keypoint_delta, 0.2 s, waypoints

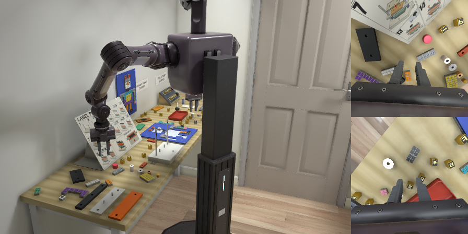R 129 685 2062, 0 100 0, -87 0 -50, 28. L -330 655 1323, 0 100 1, 95 -1 31, 25. Base. Camera 766, 0 34 94, 100 -1 0

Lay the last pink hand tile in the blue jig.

R521504543500499502501499500 L500500500 B500500500
